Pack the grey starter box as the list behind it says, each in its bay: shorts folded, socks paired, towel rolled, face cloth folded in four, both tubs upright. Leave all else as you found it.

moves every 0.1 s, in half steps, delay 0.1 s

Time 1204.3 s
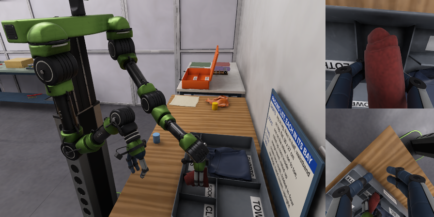C525 R469650416500600500435500576030t500476645i512523647m488523646e391644457 L538695446503600498525501597027t500523646i512479647m488479646e483609496

R498546502e504550499 L499546504e502546498
R498546502e504550499 L498544502e502546498
R498542502e506550497 L498540502e500550500
R498532502e512548496 L498530502e497554505
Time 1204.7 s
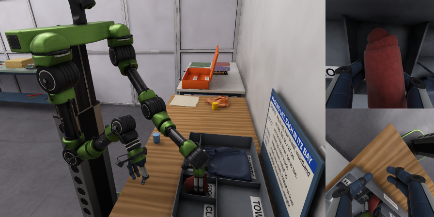C525 R469659417500600500435500576030t500476645i512523647m488523646e391653456 L538703447503600498525501597027t500523646i512479647m488479646e483618496

R498516502
L499506504
hold
L497500505
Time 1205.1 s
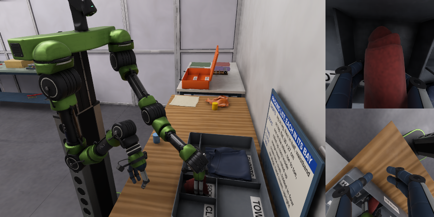C525 R469662417500600500435500576030t500476645i512523647m488523646e393657456 L538706447503600498525501597027t500523646i512479647m488479646e483623497

hold
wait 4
Lt500501500i500499500m500499500
Lt500510501i500489501m500489501
L499500504t500523501i500476501m500475501
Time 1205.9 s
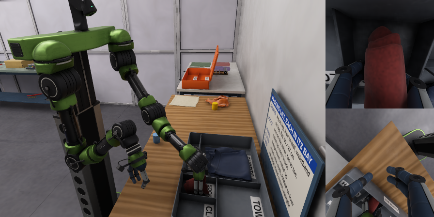C525 R469662417500600500435500576030t500476645i512523647m488523646e392657456 L537707447503600498525501597028t500524646i512478647m488479646e483623497

Lt500528500i500472500m500471500
Lt500521499m500478499
Li500488499m500486499
Li500489499m500488499
